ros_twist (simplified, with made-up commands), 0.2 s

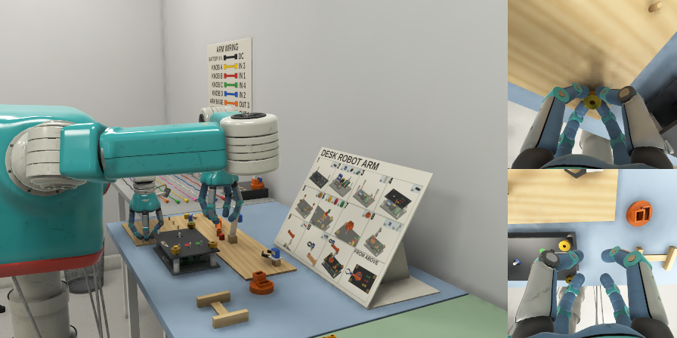R 391 -131 141, 2 1 -100, -73 -69 -2, 35, tips 0 -24 123, 24 0 123, 0 24 123, -24 0 123. L 289 189 13, 0 2 -100, 97 -25 0, 16, tips 0 14 123, 14 0 123, 0 -15 123, -15 0 123. Base. Camera 5 -1112 450, 42 89 -19, 90 -43 -1

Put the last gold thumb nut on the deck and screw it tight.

right_twist: {linear: {x: 0.000, y: 0.000, z: 0.000}, angular: {x: 0.00, y: 0.00, z: 0.00}}
right_gripper: {position: 0.035}
right_thumb: {thumb_x: 0.000, thumb_y: 0.000, thumb_z: 0.000}
right_index: {index_x: 0.000, index_y: 0.000, index_z: 0.000}
right_middle: {middle_x: 0.000, middle_y: 0.000, middle_z: 0.000}
right_ring: {ring_x: 0.000, ring_y: 0.000, ring_z: 0.000}
left_twist: {linear: {x: 0.004, y: 0.000, z: 0.020}, angular: {x: 0.00, y: 0.00, z: 0.00}}
left_gripper: {position: 0.001}
left_thumb: {thumb_x: 0.000, thumb_y: -0.005, thumb_z: -0.004}
left_index: {index_x: -0.009, index_y: 0.000, index_z: -0.007}
left_middle: {middle_x: 0.000, middle_y: 0.008, middle_z: -0.007}
left_ring: {ring_x: 0.008, ring_y: 0.000, ring_z: -0.006}
cmd_vel: {linear: {x: 0.000, y: 0.000}, angular: {z: 0.00}}
